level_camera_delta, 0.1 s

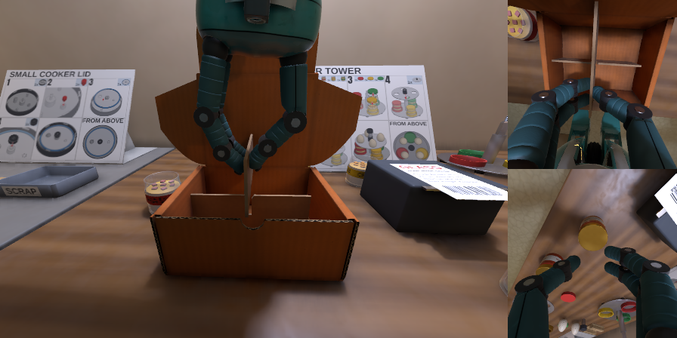R 400 45 144, 15 98 11, -63 1 78, 30, tips 0 -24 146, 12 23 147, -12 23 147. L -5 53 177, -7 99 10, 100 8 -3, 0, tips 0 6 145, 12 -7 146, -12 -7 146. Base. Head 2 21. Camera 177, 0 36 93, 100 0 0

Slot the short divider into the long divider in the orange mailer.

R500500500500500500501t500500500i500500500m500500500 L500505500500500500501t500478488i500520489m500521489 B500500500
